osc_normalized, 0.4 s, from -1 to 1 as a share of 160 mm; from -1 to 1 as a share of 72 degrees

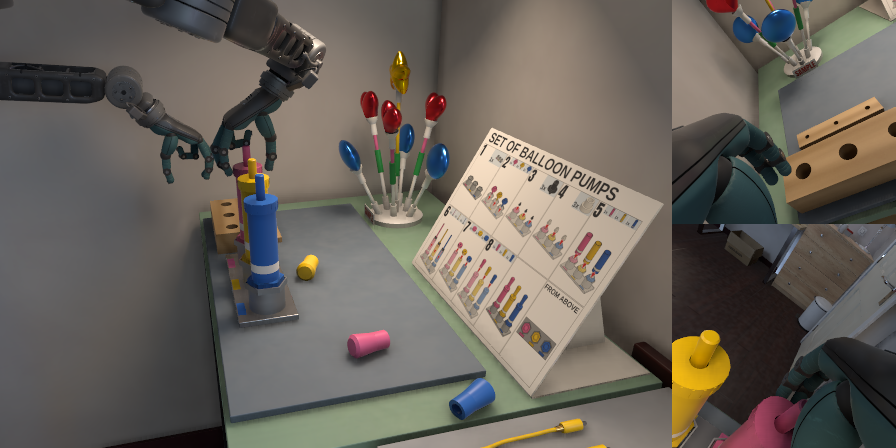R 402 118 974, -1 1 -100, -100 -2 1, 59, tips 15 10 125, 24 84 126, 6 84 126, -10 40 66. L 297 353 895, -1 -1 -100, -98 -18 1, 61, tips 15 -9 125, 23 -84 126, 6 -85 126, -10 -40 66. Base. Camera 281 -912 1285, 25 89 -38, 96 -27 -1

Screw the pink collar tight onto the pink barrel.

[-0.001, 0.001, 0.002, -0.002, -0.004, 0.002, -0.10, 0.000, 0.024, 0.000, 0.000, -0.029, 0.000, 0.000, -0.032, 0.000, 0.000, 0.000, 0.000, 0.000, 0.000, 0.000, 0.000, 0.000, 0.000, -0.27, 0.000, 0.000, 0.000, 0.000, 0.000, 0.000, 0.000, 0.000, 0.000, 0.000, 0.000, 0.000, 0.000, 0.000, 0.000]
